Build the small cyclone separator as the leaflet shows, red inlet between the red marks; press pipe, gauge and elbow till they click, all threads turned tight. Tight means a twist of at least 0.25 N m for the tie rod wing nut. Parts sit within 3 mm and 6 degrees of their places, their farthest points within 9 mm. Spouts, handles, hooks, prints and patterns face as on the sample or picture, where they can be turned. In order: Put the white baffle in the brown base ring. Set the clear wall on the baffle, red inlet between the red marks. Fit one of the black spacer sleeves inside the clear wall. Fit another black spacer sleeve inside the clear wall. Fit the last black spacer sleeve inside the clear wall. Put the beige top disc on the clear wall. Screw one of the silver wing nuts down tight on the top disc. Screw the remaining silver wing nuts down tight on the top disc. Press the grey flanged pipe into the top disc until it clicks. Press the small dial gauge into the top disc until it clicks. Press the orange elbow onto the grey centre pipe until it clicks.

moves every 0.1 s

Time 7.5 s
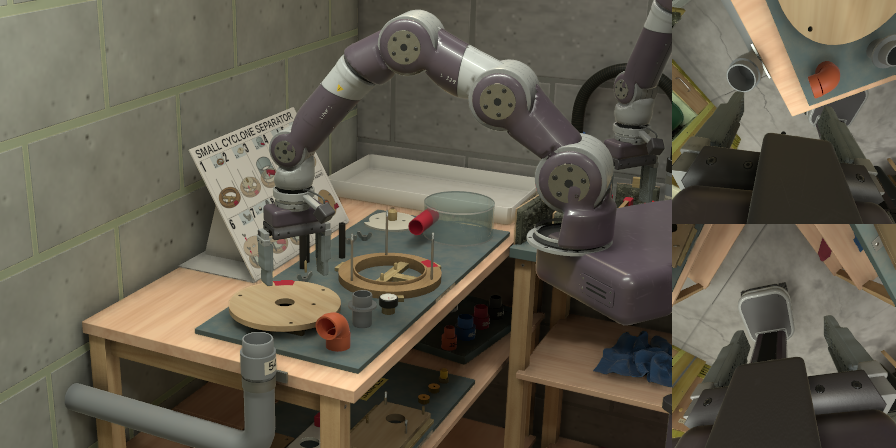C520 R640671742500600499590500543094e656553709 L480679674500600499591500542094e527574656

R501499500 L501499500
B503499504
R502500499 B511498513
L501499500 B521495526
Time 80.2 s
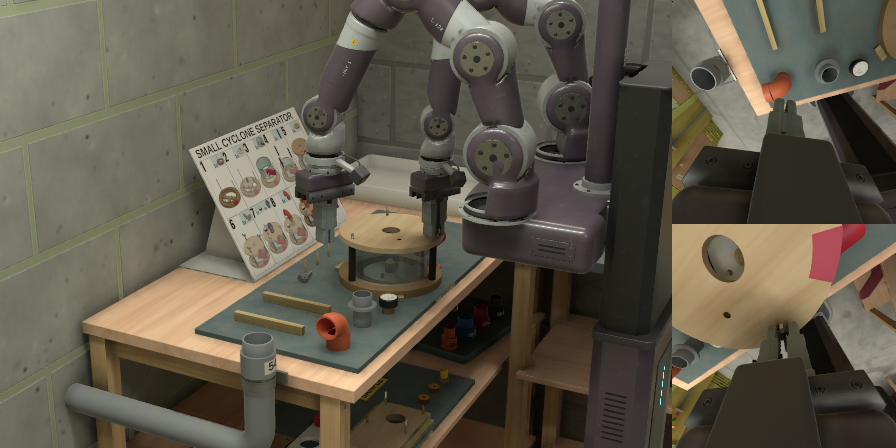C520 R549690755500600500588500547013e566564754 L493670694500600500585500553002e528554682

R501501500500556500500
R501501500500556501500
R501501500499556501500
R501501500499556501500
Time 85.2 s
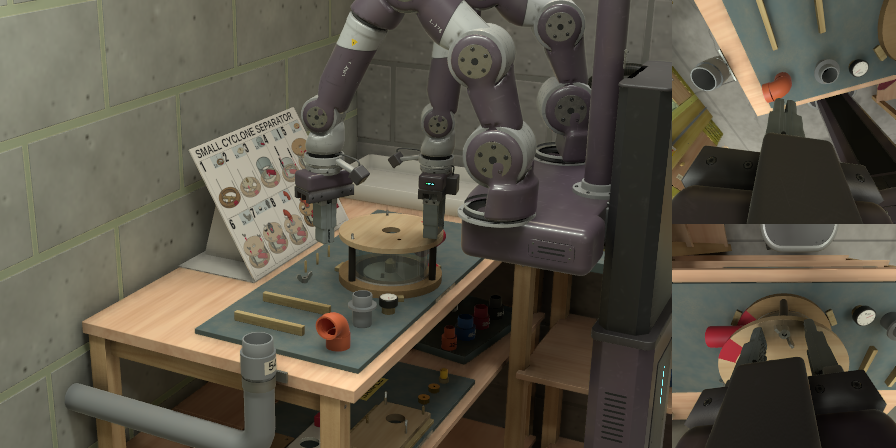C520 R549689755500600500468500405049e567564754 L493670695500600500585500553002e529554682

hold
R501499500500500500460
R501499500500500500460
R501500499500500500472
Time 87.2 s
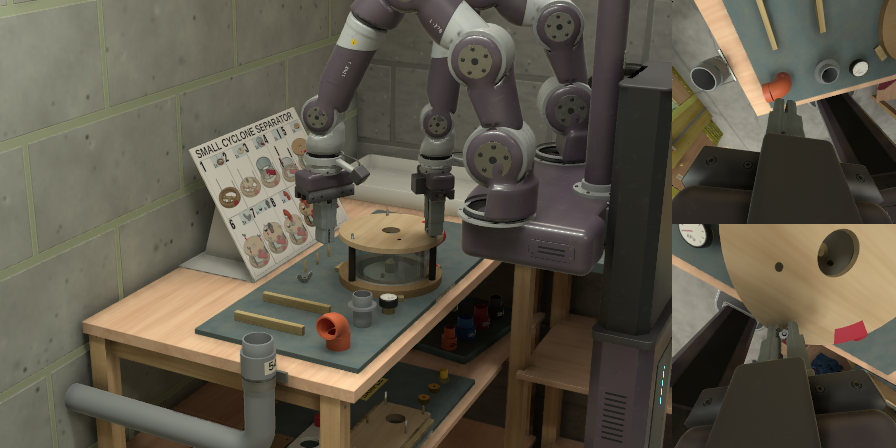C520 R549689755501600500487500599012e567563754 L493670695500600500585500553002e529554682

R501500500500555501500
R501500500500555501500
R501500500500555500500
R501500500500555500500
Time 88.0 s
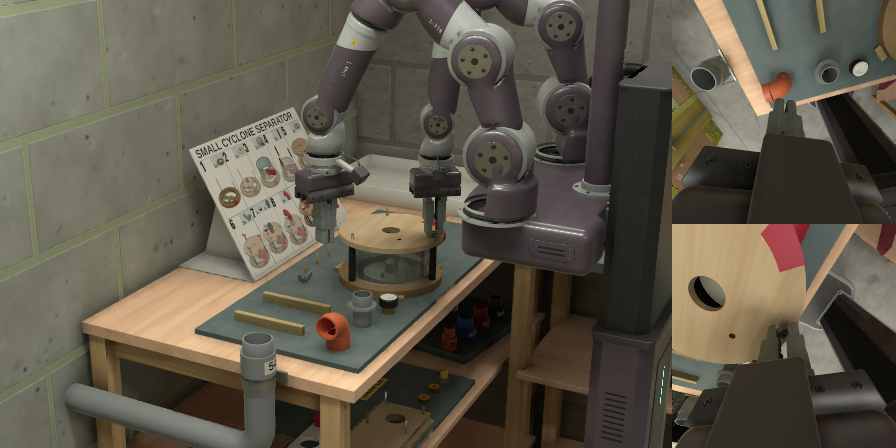C520 R549689755500600500600500504012e567564754 L493670695500600500585500553002e529554682

R501500500499555501500
R501500500500556500500
R501500500500556500500
R501500500500555501500
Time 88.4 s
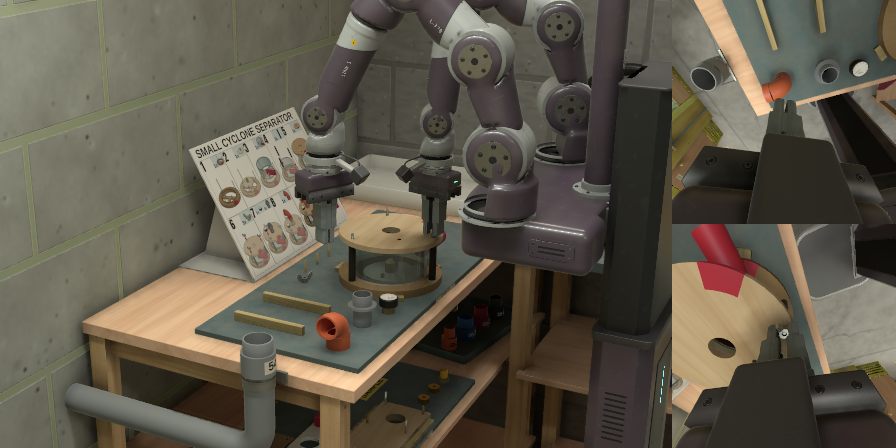C520 R549689755500600500577500436012e567564754 L493670695500600500585500553002e529554682

R501500500500555500500
R501500500500554500500
R501500500500537501500
R501500500500515500500
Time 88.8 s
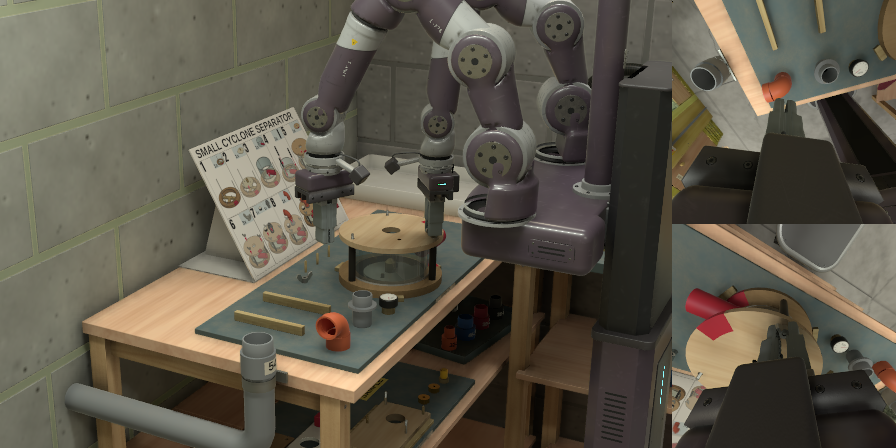C520 R549689755500600500516500401012e566564754 L493670695500600500585500553002e529554682

hold
hold
R501500500500500500537
hold
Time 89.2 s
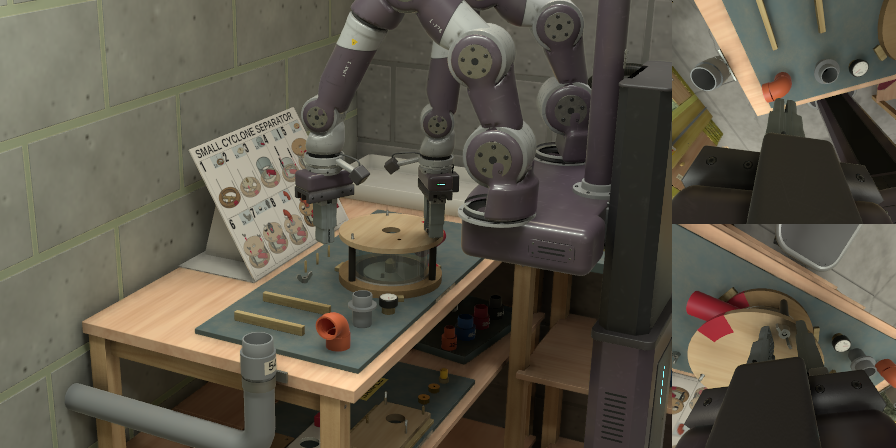C520 R549689755500600500514500401045e566564754 L493670695500600500585500553002e529554682

hold
hold
R501500500500498500500
R501500500500480500500
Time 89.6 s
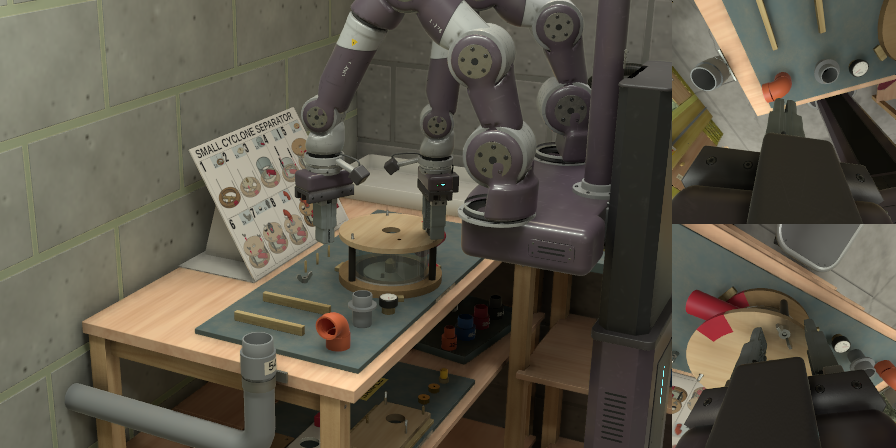C520 R549690755501600500518500402049e566564754 L493670695500600500585500553002e529554682

R501499500500456501500
R501499500500443501500
R502499500500440500500
R502499499500440500500
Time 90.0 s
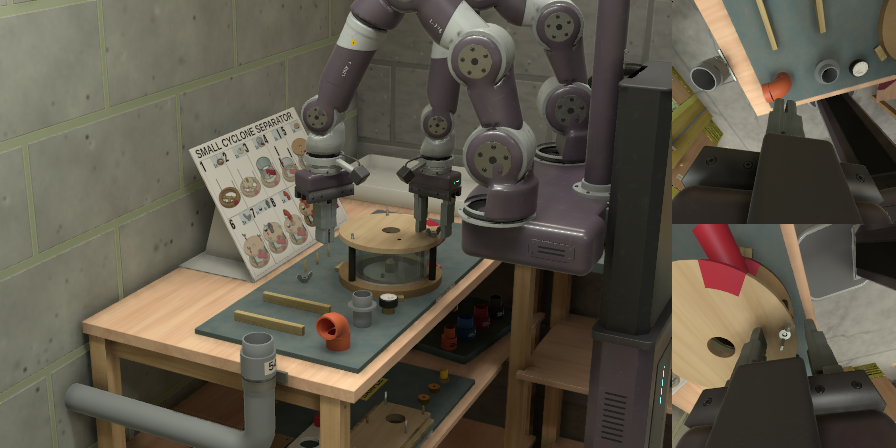C520 R549689755500600500585500448049e566564754 L493670695500600500585500553002e529554682

R501499499500440500500
R501499500501440500500
R501499500501440500500
R501500500500441500500
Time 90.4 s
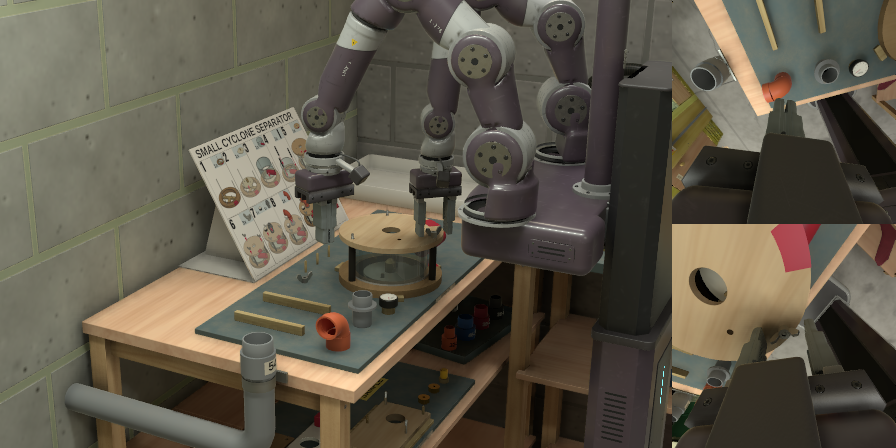C520 R549689755500600500594500534049e567564754 L493670695500600500585500553002e529554682

R500500500500441500500
R501499500500440500500
R502499500500440500500
R502500500500440500500
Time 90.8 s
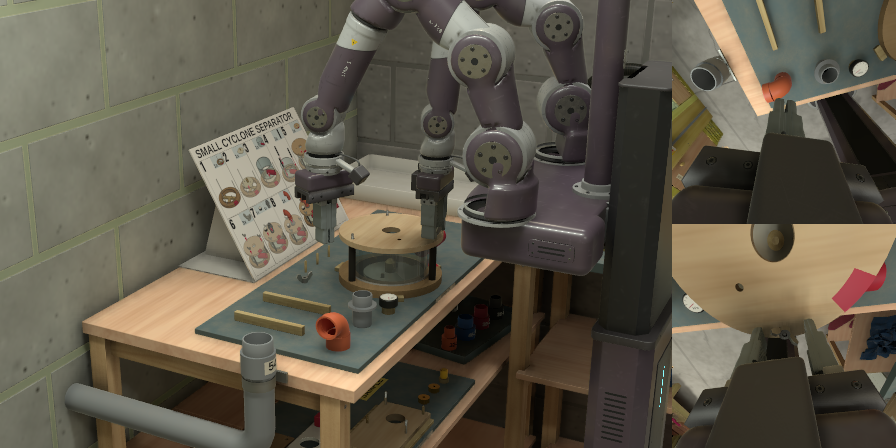C520 R549689755500600500543500590049e566564754 L493670695500600500585500553002e529554682

R501500500501440500500
R501499500501440500500
R501499500500440500500e502500500 Le499500500
R501499500500440500500
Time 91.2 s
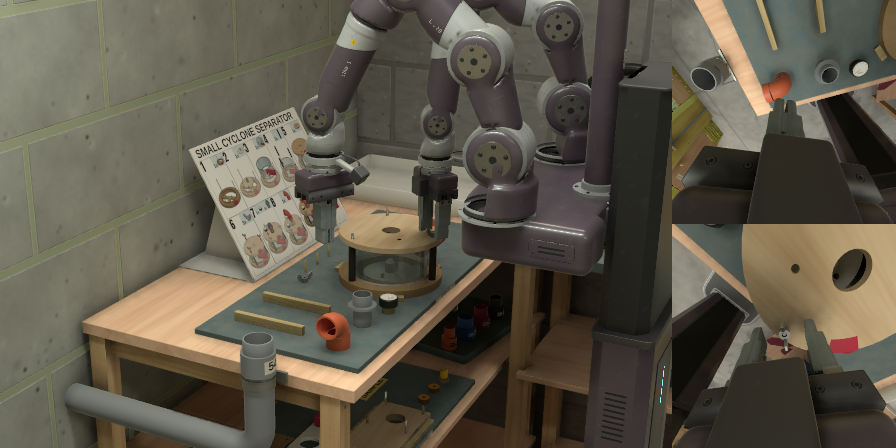C520 R549689755500600500456500590049e566564754 L493670695500600500585500553002e528554682

R501499500500440500500
R501499500500440500500
R501500500501440500500
R501500500501440501500
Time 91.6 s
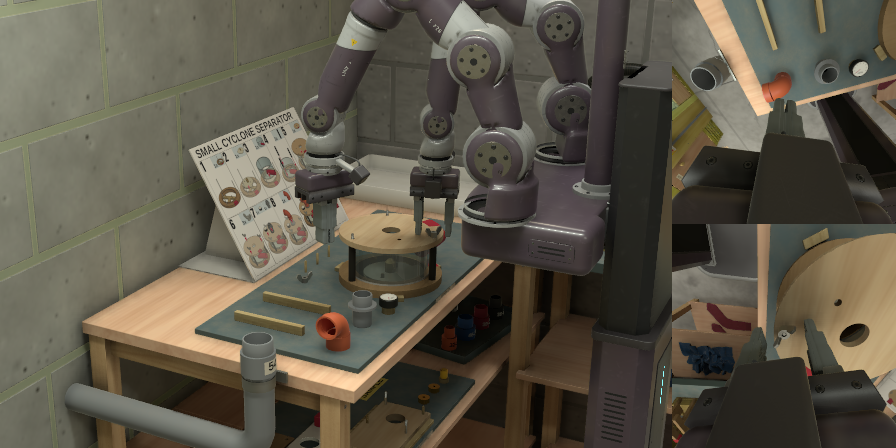C520 R549689755500600500400500510049e566564754 L493670695500600500585500553002e528554682

R501499500500440501500
R502499500500440500500
R501499500500440500500
R501499500500441500500
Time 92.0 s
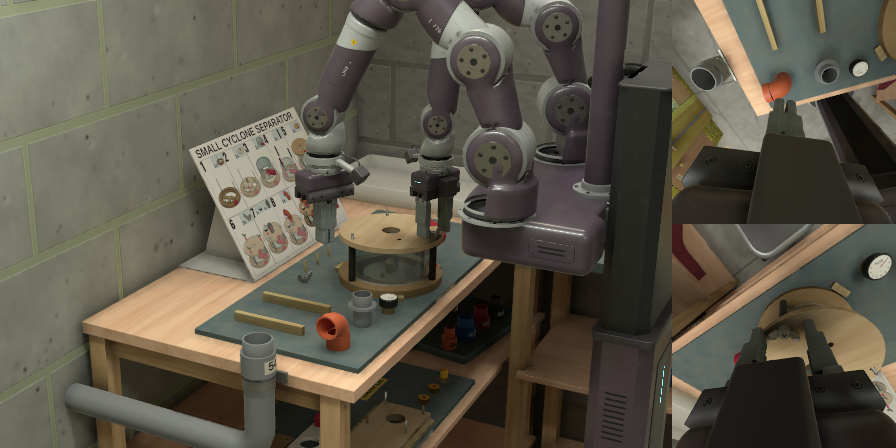C520 R549689755500600500430500428049e566564754 L493670695500600500585500553002e528554682

R501499500501442500500
R501500500501460500500
R501500500500484500500
hold
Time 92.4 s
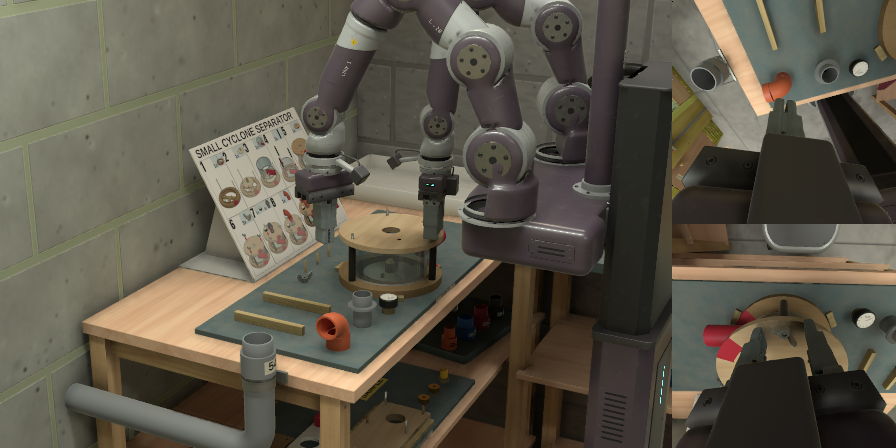C520 R549689755500600500470500404049e566564754 L493670695500600500585500553002e528554682

hold
hold
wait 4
R502499500500500501460
R502499500500500501460
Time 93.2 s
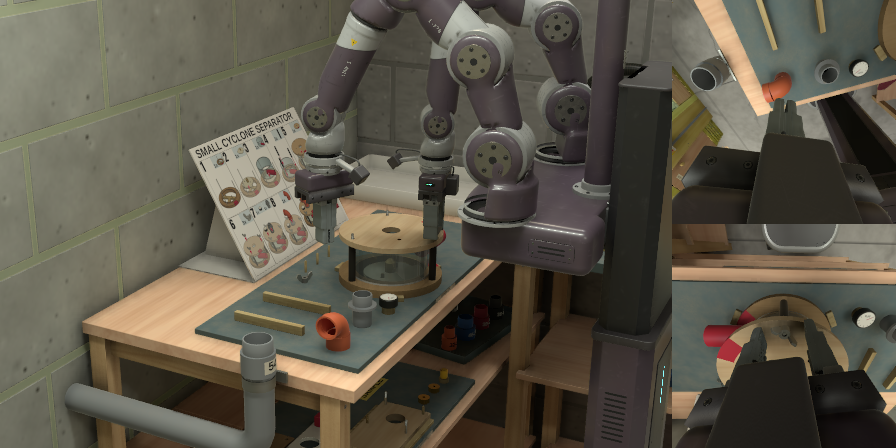C520 R549689755500600500470500405037e566564754 L493670695500600500585500553002e528554682

R501499500500500500463
R501500500
R501500500500508500500
R501500500500530500500
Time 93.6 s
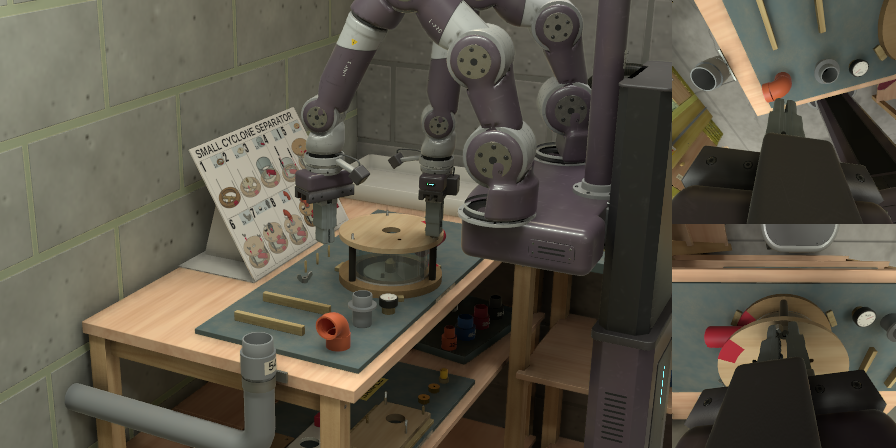C520 R549689755500600500469500405012e566564754 L493670695500600500585500553002e528554682

R501500500500548500500
R501500500499554500500
R501500500499555500500
R501500500500556500500
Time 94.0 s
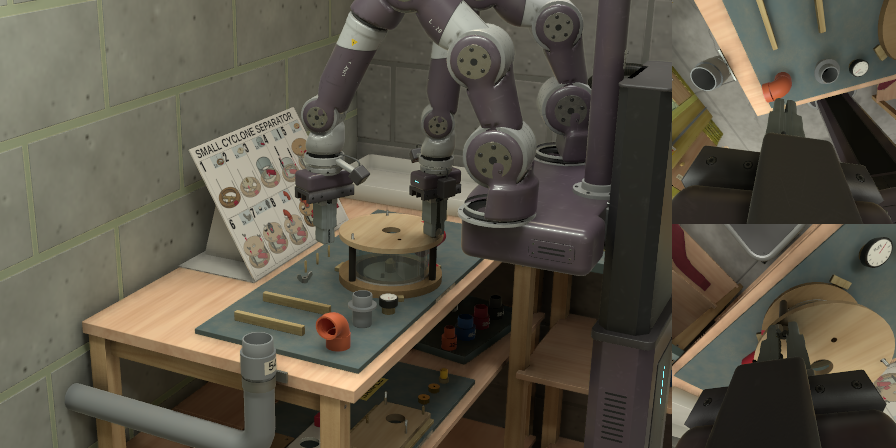C520 R549689755500600500410500456012e566564754 L493670694500600500585500553002e528554682

R501500500500556500500
R501500500500555500500
R501500500500555500500
R501500500500556500500
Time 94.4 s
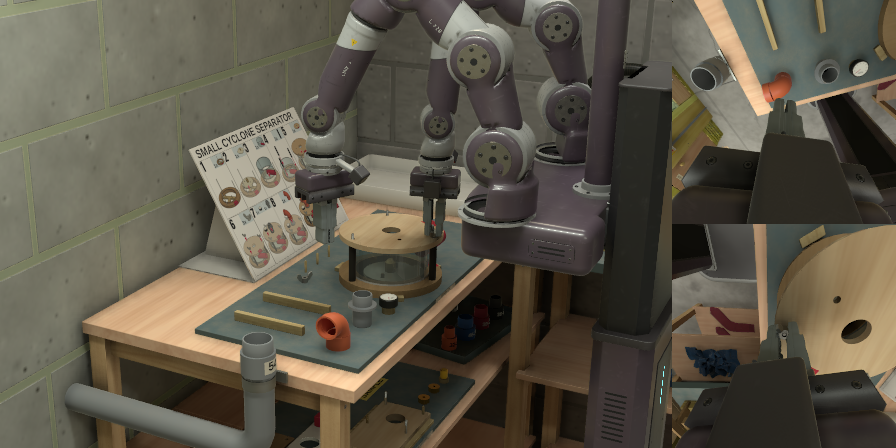C520 R549689755500600500404500527012e566564754 L493670695500600500585500553002e528554682

R501500500500556501500
R501500500499555501500
R501500500499555501500
R501500500500556500500
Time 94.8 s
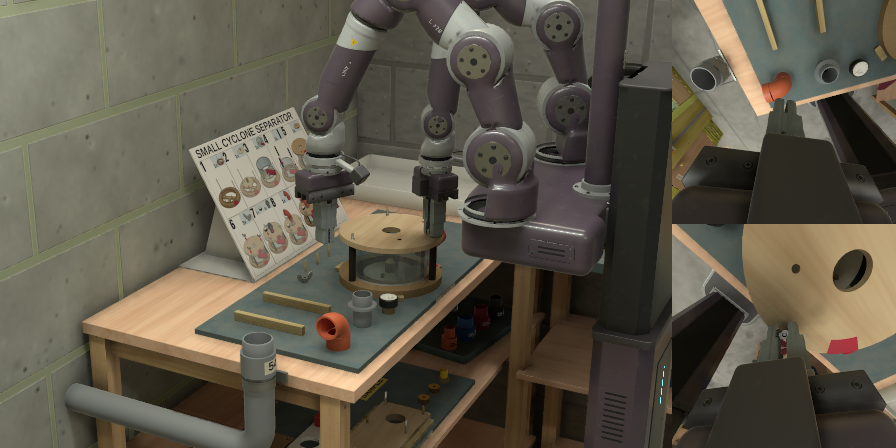C520 R549689755500600500455500589012e566564754 L493670695500600500585500553002e528554682

R501500500500556500500
R501500500500555500500
R502500500500555500500
R501500500499556500500
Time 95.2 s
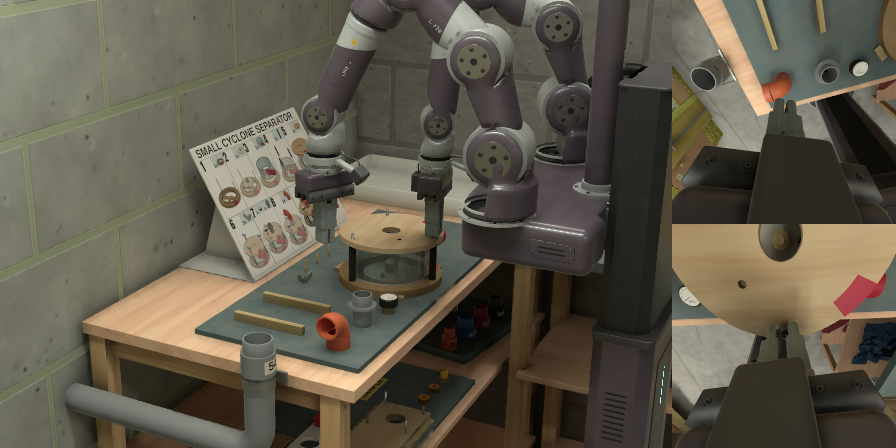C520 R549690756500600500545500589012e566564754 L493670695500600500585500553002e528554682

R501500500499556500500
R501500500500555500500
R501500500500555500500
R501500500500556501500
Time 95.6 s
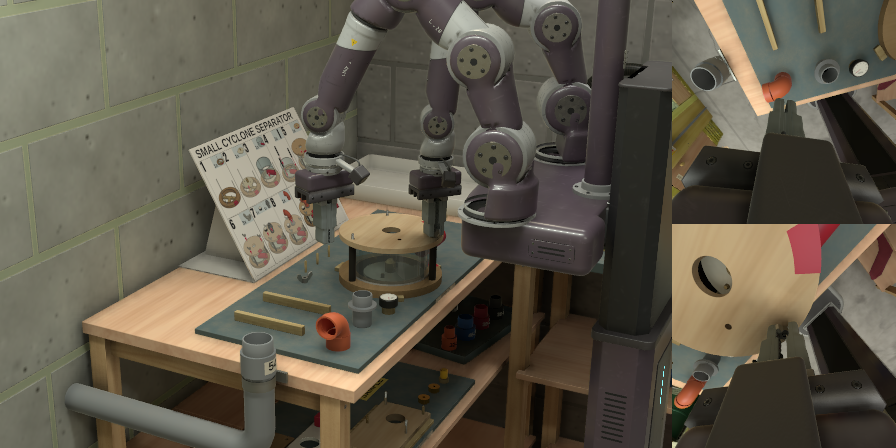C520 R549690756501600500593499537012e566564754 L493670695500600500585500553002e528554682

R501500500500556501500
R501500500500555501500
R501500500500555501500
R501500500500555501500
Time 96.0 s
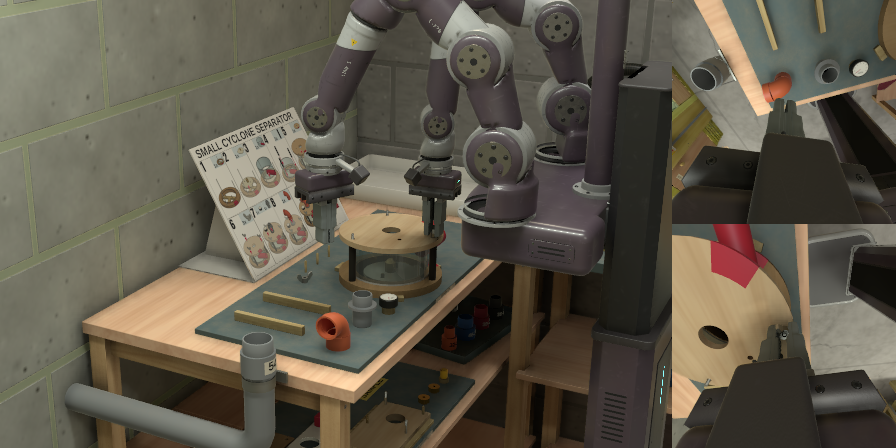C520 R549690756501600500584500446012e566564754 L493670695500600500585500553002e528554682

R501500500500555501500
R501500500500556501500
R501500500500547501500
R501500500500526501500
